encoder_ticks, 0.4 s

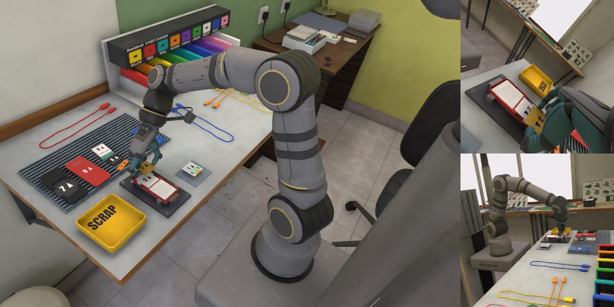R joints 20 17 16 103 34 73 -106, 420 67 39, -10 0 -100, 0 100 0, 24, tips 14 14 91, 14 64 92, 6 38 53. Torso joints 445. Base. Camera 10 416 586, 35 -65 -67, -82 -56 11
2270,2242,2227,3219,2433,2874,840,24,14,14,91,14,64,92,6,38,53,445,0,0,2048

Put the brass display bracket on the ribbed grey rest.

2267,2457,2197,2917,2370,2984,880,9,14,23,88,15,55,89,6,38,53,446,0,0,2048
